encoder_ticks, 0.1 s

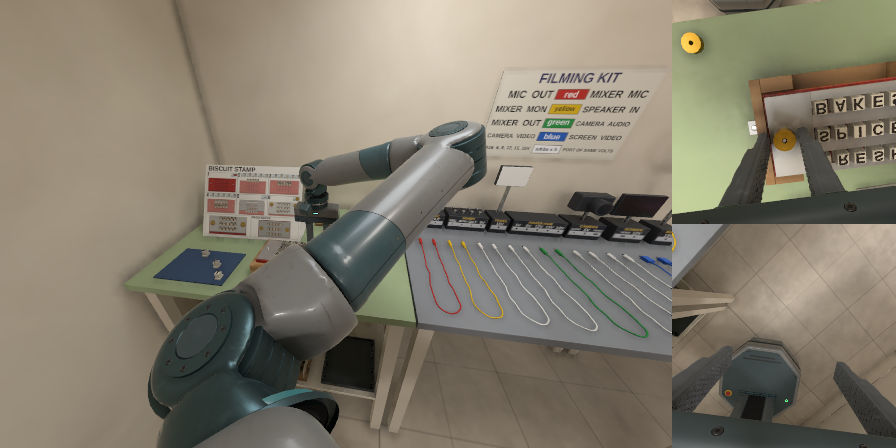R joints 117 29 -91 107 -64 95 -101, 514 -96 257, 0 0 -100, 0 -100 0, 128. L joints 109 7 99 115 77 72 114, 349 622 76, 0 0 -100, -79 62 1, 36. Torso joints 623. Base. Head 60 31. Camera 101 79 532, 43 74 -51, 86 -50 0
3381,2379,1016,3270,1323,3125,902,128,3294,2123,3175,3359,2921,2865,3344,36,623,0,0,2048,2729,2397

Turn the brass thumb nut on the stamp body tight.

3381,2379,1016,3269,1324,3126,902,128,3293,2124,3173,3358,2920,2867,3387,36,622,0,0,2048,2729,2397
